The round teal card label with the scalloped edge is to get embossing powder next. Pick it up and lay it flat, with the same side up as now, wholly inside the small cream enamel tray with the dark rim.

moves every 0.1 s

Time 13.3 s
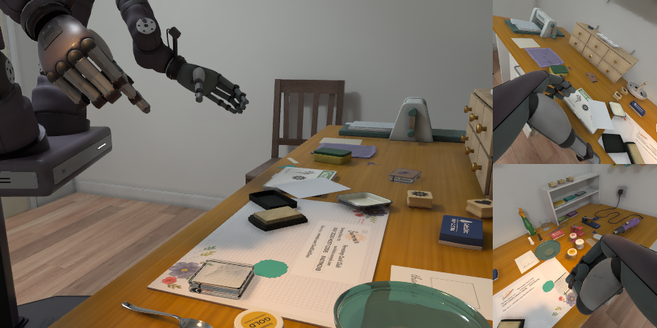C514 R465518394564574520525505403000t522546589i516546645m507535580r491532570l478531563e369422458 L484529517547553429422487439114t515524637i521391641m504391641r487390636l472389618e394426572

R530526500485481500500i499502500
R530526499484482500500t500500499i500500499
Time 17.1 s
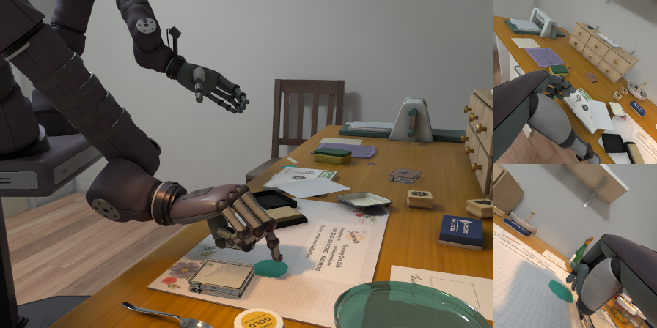C514 R508572390569569478565427479000t522546589i515546644m507535580r491532570l478531563e405475395 L484529517547553430422487439114t515524637i521391641m504391641r487390636l472389618e394426572

R501511501
hold
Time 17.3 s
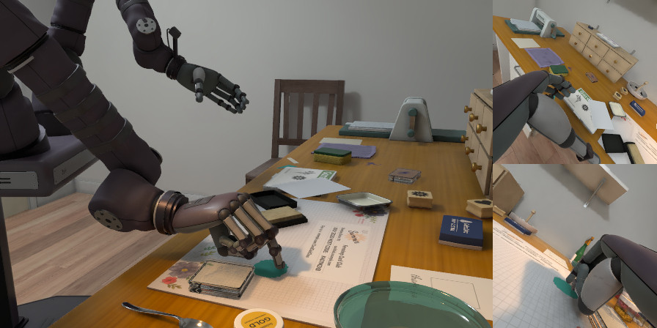C514 R509574390570567477564426479000t522546589i515546644m507535580r491532570l478531563e405478394 L484529517547553430422487439114t515524637i521391641m504391641r487390636l472389618e394426572

hold
hold
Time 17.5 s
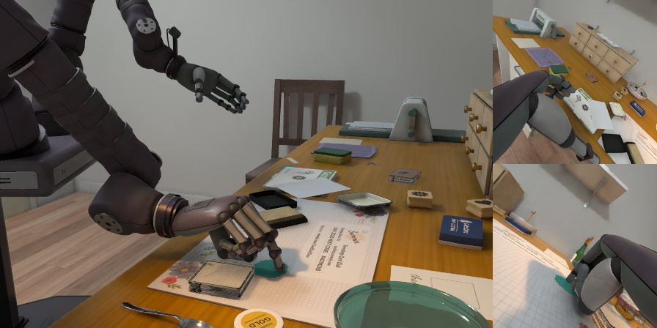C514 R509575390571567477564426479000t522546589i515547644m507535580r491532570l478531563e406479394 L484529517547553430422487439114t515524637i521391641m504391641r487390636l472389618e394426572

hold
Ri500499499
R500499500
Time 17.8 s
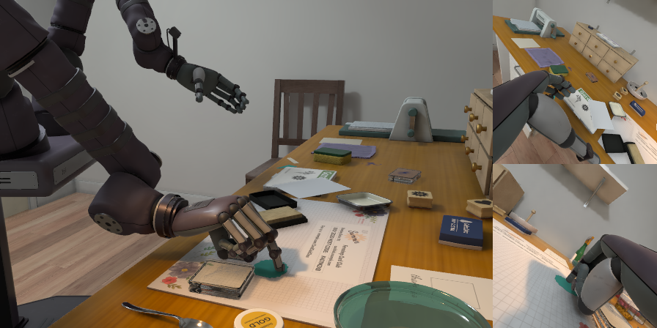C514 R509575390570567477564426479000t522546589i515546644m507535580r491532570l478531563e406479394 L484529517547553430422487439114t515524637i521391641m504391641r487390636l472389618e394426572

R500500500i500499498
Ri500500499
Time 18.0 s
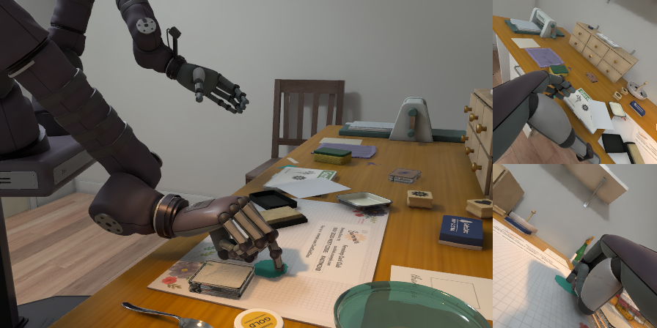C514 R509575390570567477564426479000t522546589i515546643m507535580r491532570l478531563e406479394 L484529517547553430422487439114t515524637i521391641m504391641r487390636l472389618e394426572

Ri500500499
Ri500497498
